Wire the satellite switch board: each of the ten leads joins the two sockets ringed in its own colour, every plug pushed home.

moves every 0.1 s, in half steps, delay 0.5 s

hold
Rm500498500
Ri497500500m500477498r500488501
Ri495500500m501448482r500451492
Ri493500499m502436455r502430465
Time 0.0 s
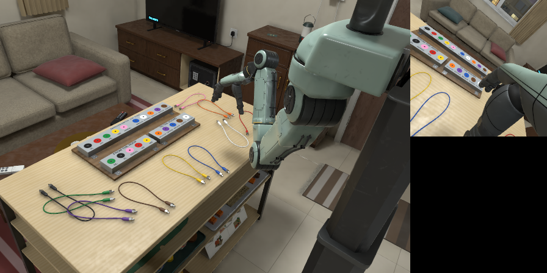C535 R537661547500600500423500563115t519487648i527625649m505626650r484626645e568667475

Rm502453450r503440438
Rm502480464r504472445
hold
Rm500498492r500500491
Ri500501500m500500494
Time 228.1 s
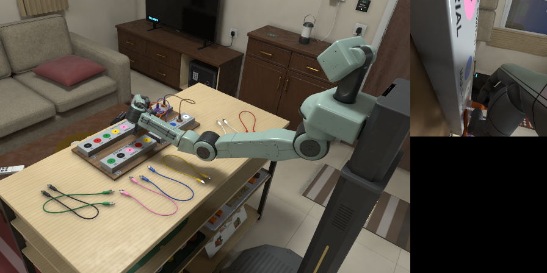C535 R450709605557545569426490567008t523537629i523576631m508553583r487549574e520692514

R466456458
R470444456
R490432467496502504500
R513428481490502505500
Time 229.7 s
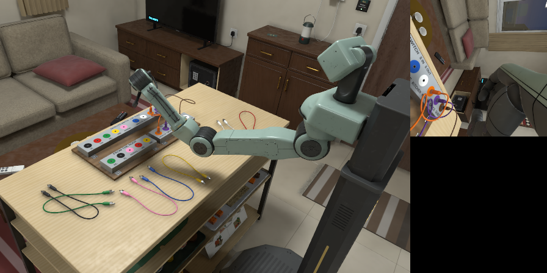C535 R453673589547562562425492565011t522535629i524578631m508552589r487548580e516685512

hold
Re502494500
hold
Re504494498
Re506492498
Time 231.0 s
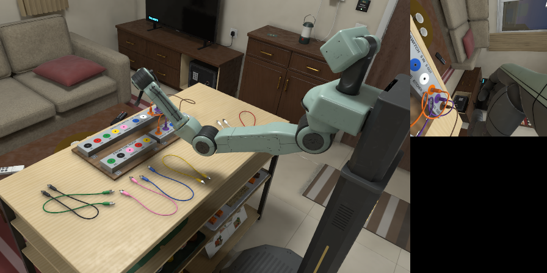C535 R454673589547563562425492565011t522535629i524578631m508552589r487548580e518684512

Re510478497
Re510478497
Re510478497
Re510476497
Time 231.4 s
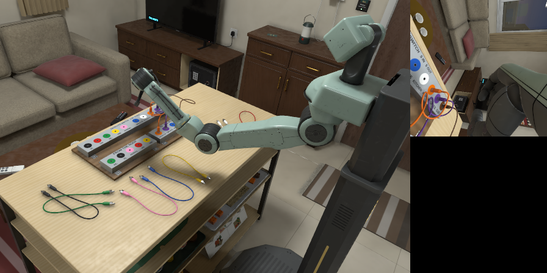C535 R454673589547563562425492565011t522535629i524578631m508552589r487548580e520680511

Re510476497
Re510476497
Re510474497
Re510474497
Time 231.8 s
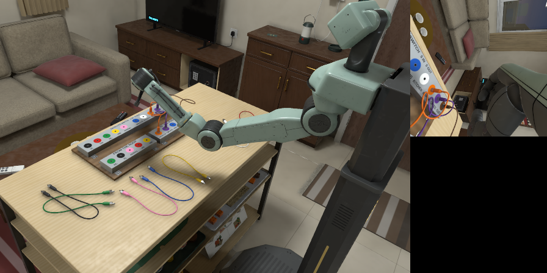C535 R454673589547563562425492566011t522535629i524578631m508552589r487548580e523676510

Re508476496
Re508478498
Re506480498
R500498500e504480498
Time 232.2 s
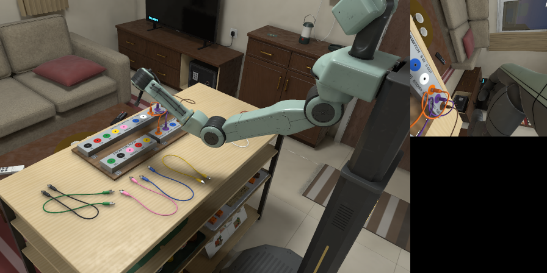C535 R454673589547563562425492566011t522535629i524578631m508552589r487548580e525670509

Re504482498
hold
R502498500e502488500
Re502490500
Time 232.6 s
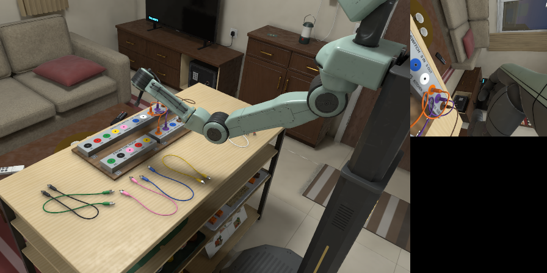C535 R454673589547563562425492566011t522535629i524578631m508552589r487548580e527665508

R500498500500500500500
hold
hold
R522496497496500504500
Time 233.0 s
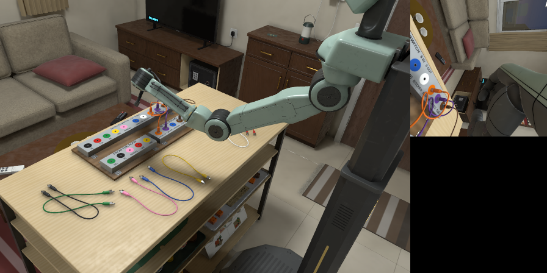C535 R454673589547563562425492566011t522535629i524578631m508552589r487548580e529661508

R546498495490500505500
R566500496485498509500
R576500494483498511500
R583504491483498511500
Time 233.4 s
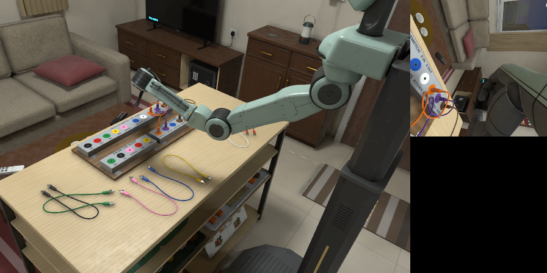C535 R454673589547563562425492566011t522535629i524578631m508552589r487548580e529660508

R591506489481498513500
R599510490479496513500
R605514490479496513500
R607518490477496513500
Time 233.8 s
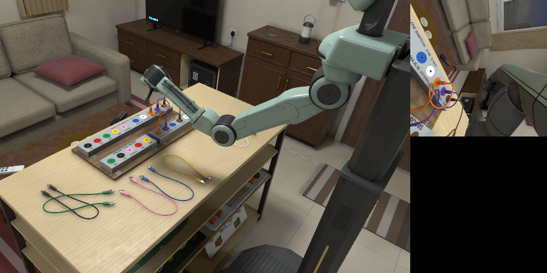C535 R465673588543570557424493565011t522535629i524578631m508552589r487548580e535667508

R607522490477496513500
R605526490477496513500
R605530490477496515500
R605532490477496515500
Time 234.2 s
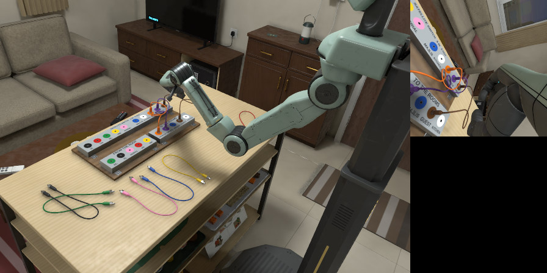C535 R484675585533582548423494563011t522535629i524578631m508552589r487548580e549679509

R605536488477494515500
R601540490477494513500
R599544490475496513500
R599546490477496513500
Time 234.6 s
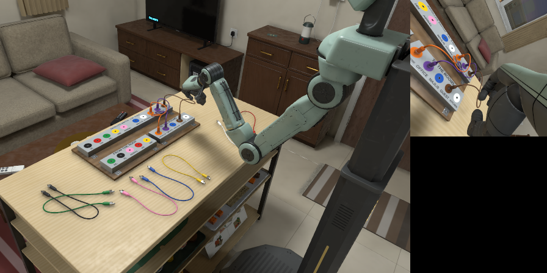C535 R507681582521591535421496561011t522535629i524578631m508552589r487548580e566688510

R597550489479496513500
R595552489479496513500
R595552489479498511500
R593554489479498511500
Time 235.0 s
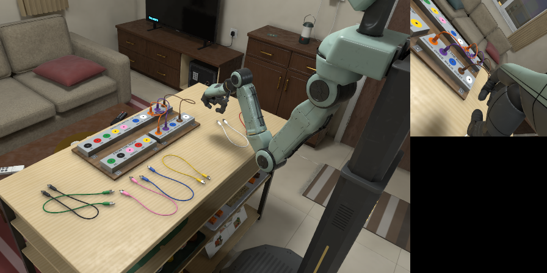C535 R529689579509598520418496557011t522535629i524578631m508552589r487548580e584695507

R591554489479498513500
R587550491483498511500
R569540492487498509500
R544526495492500506500
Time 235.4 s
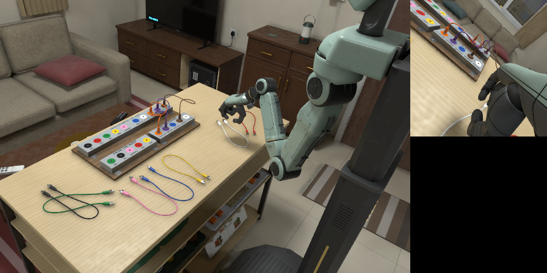C535 R550700576498600505417496555011t522535629i524578631m508552589r487548580e598699500

R520512497496500502500
R506504500
hold
hold
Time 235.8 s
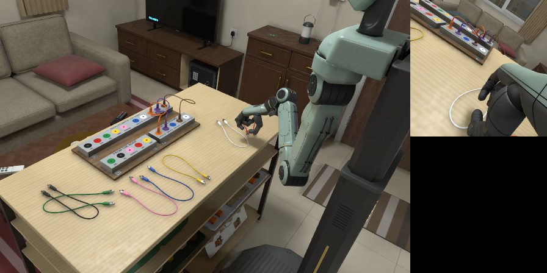C535 R569711573488599491416495554011t522535629i524578631m508552589r487548580e605701492

R494518492
R491536483498502498500
R489542479
R491542479500502498500
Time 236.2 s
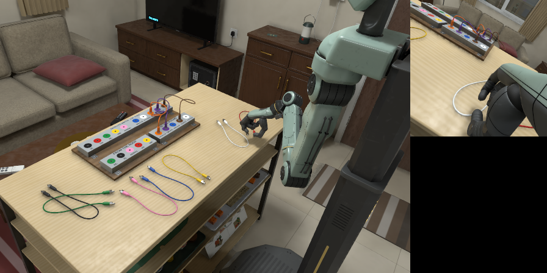C535 R573714572486598488416494554011t522535629i524578631m508552589r487548580e606701491

R495536486
R496526494
R498522498
R500520498
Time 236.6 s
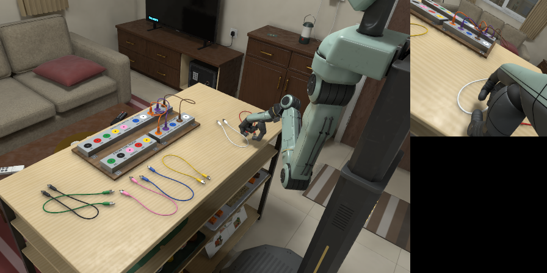C535 R572719570487598487417496555011t522535629i524578631m508552589r487548580e606701488

R500512500
Rt500501501i500498500
Rt500504501i501495500
hold
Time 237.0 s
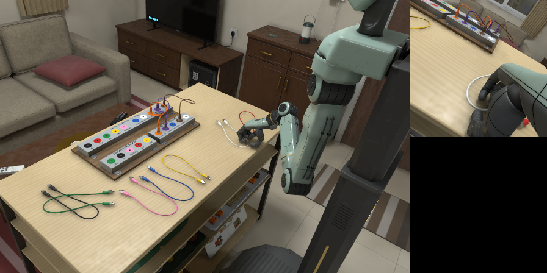C535 R571726567487598488417496556011t522535629i524578631m508552589r487548580e606701482

Ri500495500
Ri500495500
Ri500495500
Rt499502501i500495500
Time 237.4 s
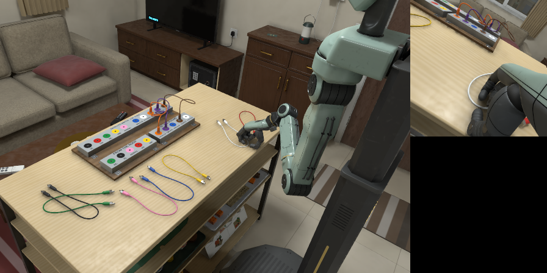C535 R571727567488598488417496556010t523536627i524577631m508552589r487548580e606701481

Ri500495500
Rt499503501i500495500
Rt500503501i501495500
Rt500504501
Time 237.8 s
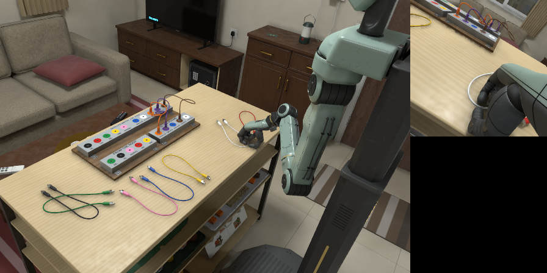C535 R571727567488599488417496556003t523539627i524570631m508552589r487548580e606701481

Rt500504501i501496500
Ri500496499
Rt499503501
Rt499504501
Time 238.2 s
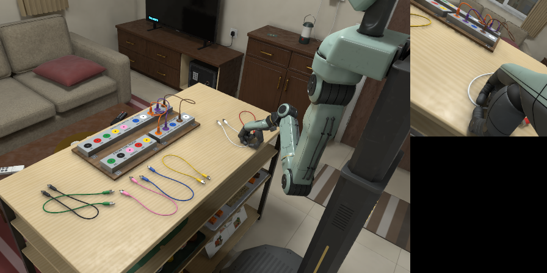C535 R571727567488598488417496556000t522541628i525565631m508552589r487548580e606701481

Rt500500501i500499500
Rt500501500i501497499m500500499
Rt500503499i501495497m500500497r500500497
Rt500505498i501494496m500500496r500500496
R498500500m500500496
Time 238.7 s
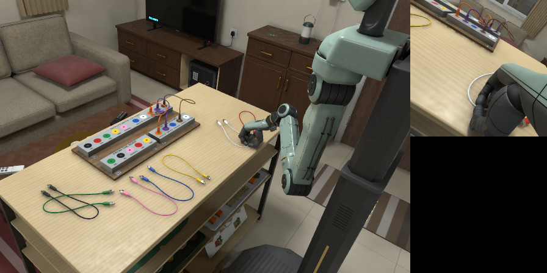C535 R571727567488598488417496556000t523544628i525561631m508552589r487548580e606701481

R500492500m500500496r500500497
R500482500m500500496r500500497
R500474500m500500496r500500497
R500472500t500503499i501496497m500500496r500501497
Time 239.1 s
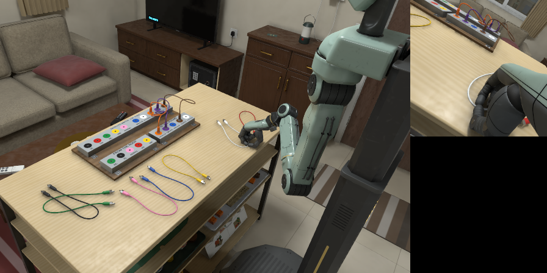C535 R571727567487598488417496556000t523544628i525561631m508553588r487548578e606701481

R500474500t500502500i501497498m500500497r500501497
R500484500r500501498
Rm500500501
Rr500501501
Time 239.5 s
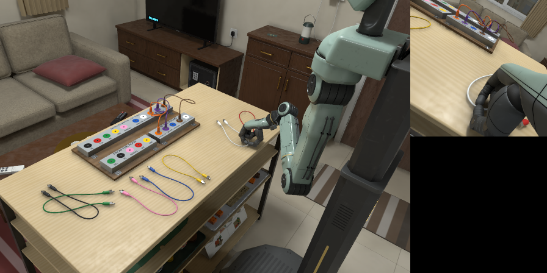C535 R571725567487598488417496556000t523544628i525561631m508553582r487548574e606702481

Rt500502499
hold
Re500494496
hold
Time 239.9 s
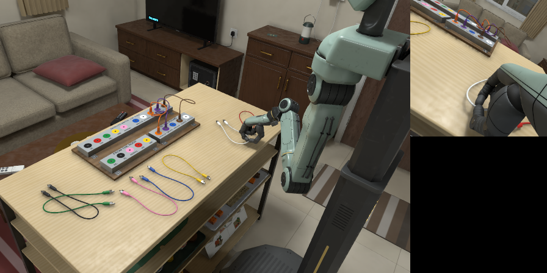C535 R571721567488598488417496556000t523544628i526561631m508553579r487550571e606701483

Re500486492
Re501482490
R500502500e501478490
Re501476488
Re501470488
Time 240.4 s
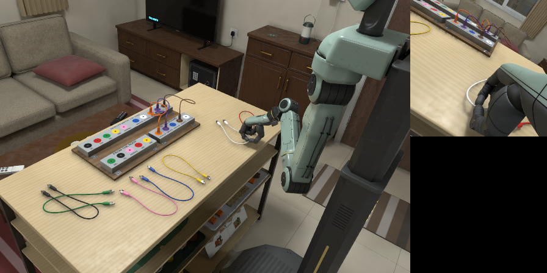C535 R571720567487598488417496556000t523544628i526561631m508553580r487550572e606701483

Re501466486
Re501464486
Re501462486
Re501460488
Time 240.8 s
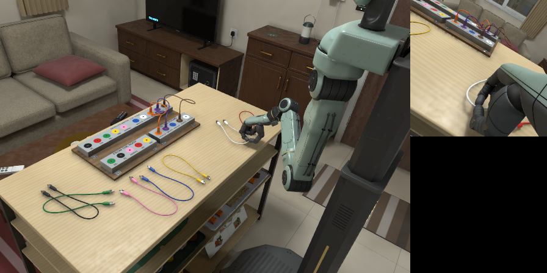C535 R571721567487598488417496556000t523544628i526561631m508553580r487550572e606697482

Re501460488
Re501460490
Re501460490
Re500460492
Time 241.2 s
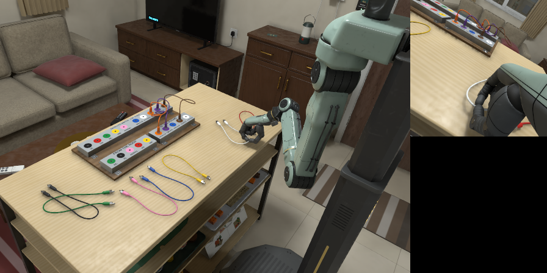C535 R571721567487598488417496555000t523544628i526561631m508553580r487550572e606690479

Re500460492
Re500460494
Re500460494
Re500460496
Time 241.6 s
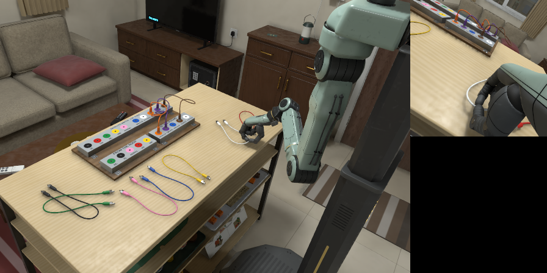C535 R571721567487598487417496555000t523544628i526561631m508553580r487550572e606681477

Re500460498
Re500462498
R500498500e500468498
Re500474500
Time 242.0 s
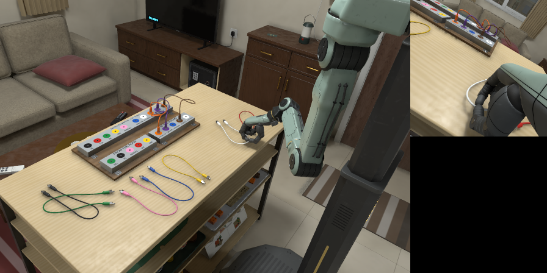C535 R571721567487598487417496555000t523544628i526561631m508553580r487550572e606672476

Re500480500
hold
Re500490498
hold
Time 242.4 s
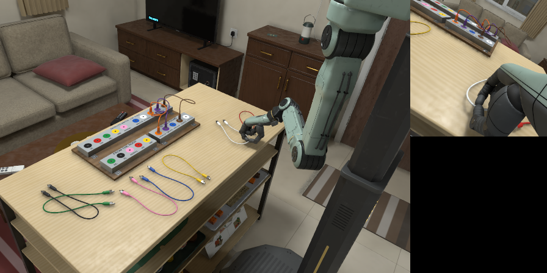C535 R571721567487598488417496556000t523544628i526561631m508553580r487550572e606664476

hold
hold
hold
R491480514500504500500
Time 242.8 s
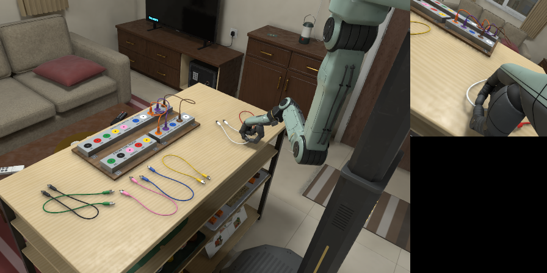C535 R571721567487598488417496556000t523544628i526561631m508553580r487550572e606659476

R480460531498510500500
R469442546496516498500
R463430558496520498500
R460424562498522498500i500496497
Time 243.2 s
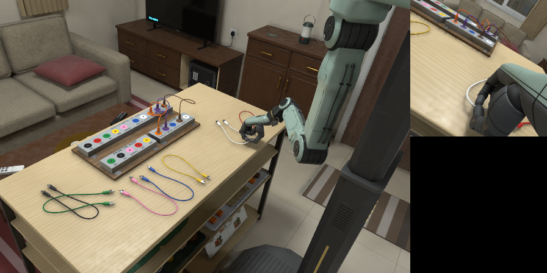C535 R571721567487598488417496556000t523544628i526561631m508553580r487550572e606658476

R462424562498522500500t500503499r500500499
R462424562500522500500
R460422562500524498500i501496498
R461420558500524498500
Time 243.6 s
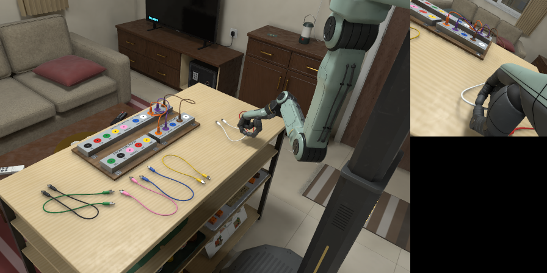C535 R567713573487598487421498561000t523544628i526561631m508553580r487550572e606658480

R461418556502526498500
R459416548500528498500i501495497m500500499
R456412534500530498500t500504498m500501498r500500499
R451412509500530496500t500505498i501494496m500501497r500501498
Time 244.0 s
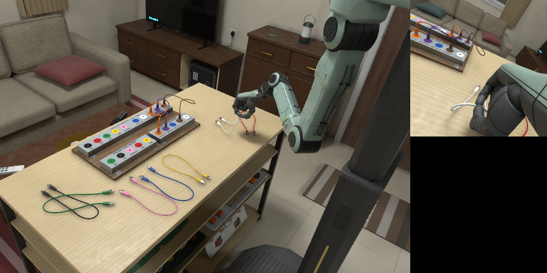C535 R558696587486598488433500574000t523544628i525561631m508553580r487550571e604658492

R445416485500532496500m500501497
R442428457498530498500t500506498i501493496r500501498
R444442435496528500500
R446460421496524500500m500500499
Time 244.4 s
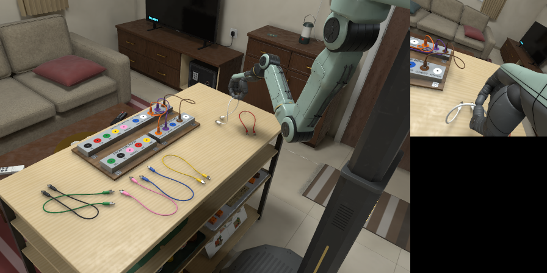C535 R549678599486599491449501586000t523544628i526561631m508553580r487550571e599655505

R449472413496522500500i502493495
R449486409494520502500
R449496409492518502500
R449504407494516502500t500506497
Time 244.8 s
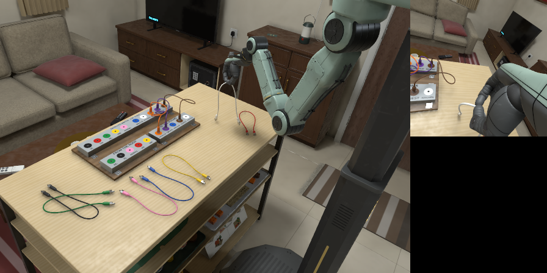C535 R538660597486599493471502596000t522545628i525561631m508554577r487551569e591652510

R449510409494514502500
R456518419494514502500
R467528438496516502500
R489550473498520500500
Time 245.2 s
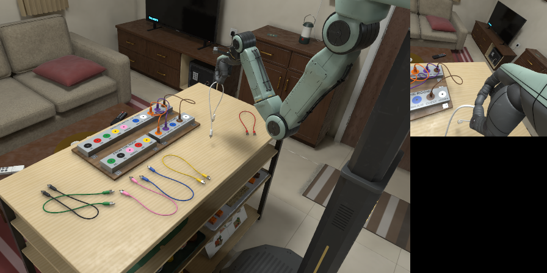C535 R526653578484599494488504599000t523545629i527561632m508554576r487552568e585653504

R513566511498524496500
R532570540500524494500
R543568559502522494500
R548562569504518496500
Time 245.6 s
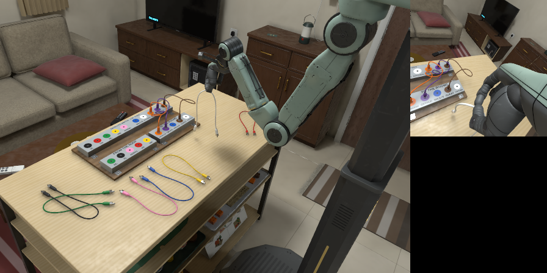C535 R515655559482598493501508600000t523545629i527561631m508554576r487552568e582654496

R550554573506516496500
R552548577508516496500
R554544579510514497500
R554544579510512497500
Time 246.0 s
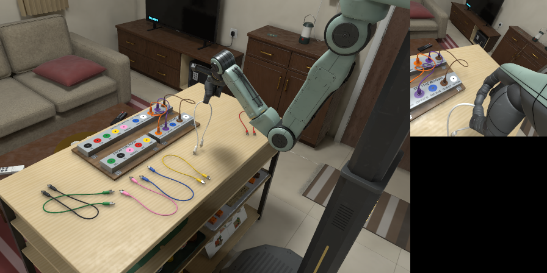C535 R517668559483598495519508598000t523545629i527561631m508554576r487552568e586656492

R554546577508512496500
R550554575508510498500
R546564569508508498500
R541574560506506498500
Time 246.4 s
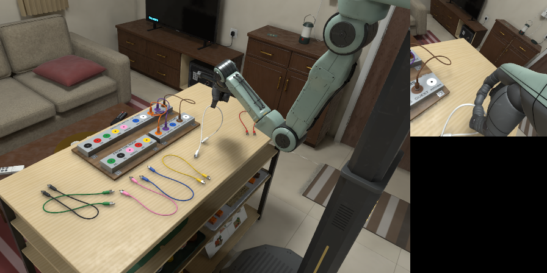C535 R528681575486599501532504595000t523545629i527561631m508554576r487552568e590656493

R537580552504506498500
R531584546
R528582540504504498500
R522570533
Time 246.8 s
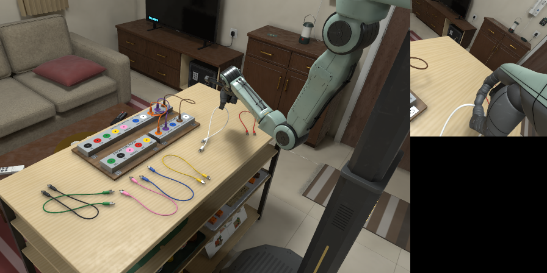C535 R539692592488599507540499592000t523545629i527561631m508554576r487552568e592656495

R517556525
R513546519
R511538515
R506522508
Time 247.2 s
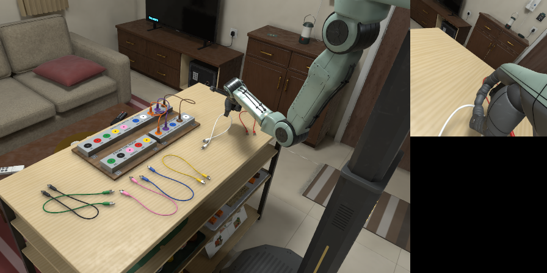C535 R547709604489599509544496590000t523545629i527561631m508554576r487552568e593656499

Rt500505498
R500500500i499494496
Rt499503499i499496497m500500501
Rm500499502r500499501
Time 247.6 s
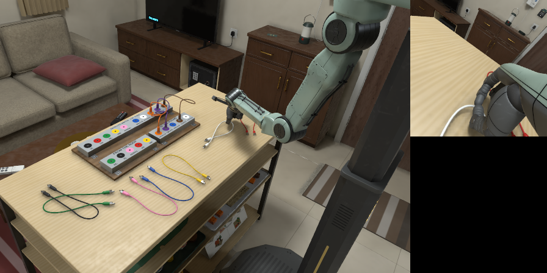C535 R552723610490599510545495589000t523545629i527561631m508554576r487552568e592655503

Rt500500499i500500498m500500502r500498504
R500496498t500496500i499508499m500498508r500497507
R500478494t500493500i499513499m500497508r500498510
R496460492500498500500m500499509r500499507
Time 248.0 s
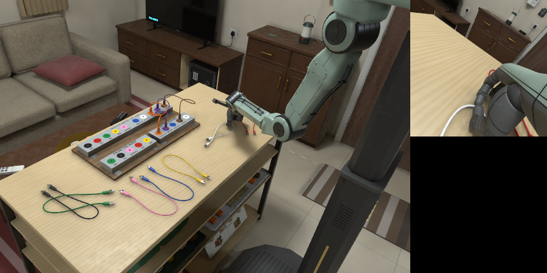C535 R552726611490599511545495589000t523545629i526561632m508554576r487552568e591654504

R493458488498492502500i499507500m500501506r500500505
R489466481496484502500
R485476475496476504500
R482482469496468508500
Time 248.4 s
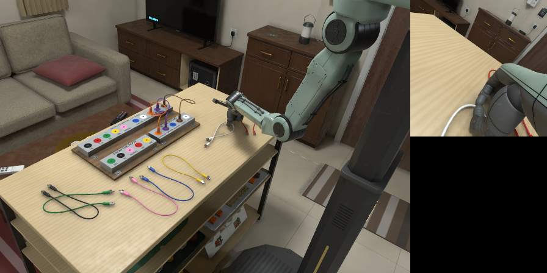C535 R553726611490599511545495589000t522544628i525563630m508553579r487549572e592654503

R480484465496464508500
R480484463495464510500
R478486463495464510500
R478488463495464510500
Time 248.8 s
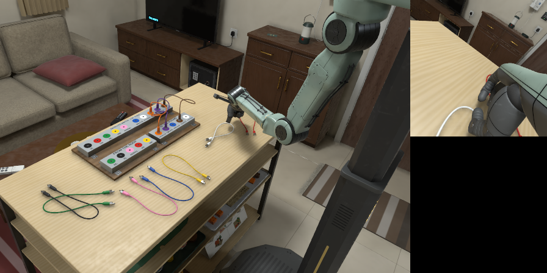C535 R551717608489599509539496592007t522538629i524575630m508552589r487548580e594656500

R478492463495464510500
R478496463495464510500
R478498463495464510500
R478500465495464512500
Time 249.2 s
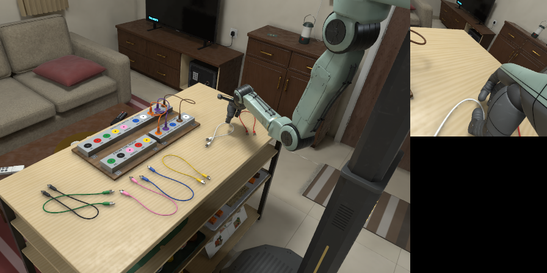C535 R546713600482598502514501599007t522538629i524576630m508552589r487548580e598657493

R478504465495464512500
R480506465497464510500
R480508465497464510500
R480512465495464510500
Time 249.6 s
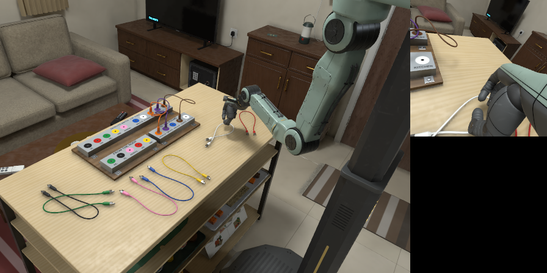C535 R541711592476597493486503599007t522538629i524576630m508552589r487548580e601658489

R480512467495464512500
R478512467497464512500
R478512467497466512500
R480512469497468512500
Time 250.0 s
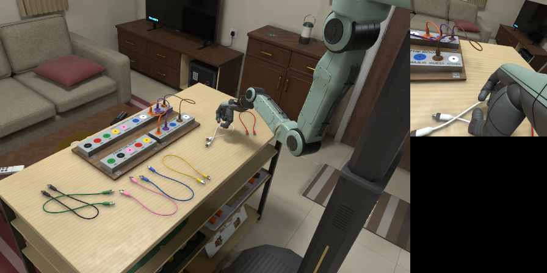C535 R536712583472595484459503591007t522538629i524576630m508552589r487548580e602658488

R483510473497472510500
R489508481498480506500
R494504492500490504500
hold
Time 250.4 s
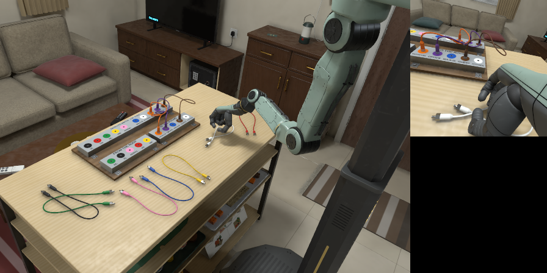C535 R531714575470592474436501577007t522538629i524576630m508552589r487548580e602658490

hold
R493514486500498498500
R485528473500496498500
R484534467500494498500
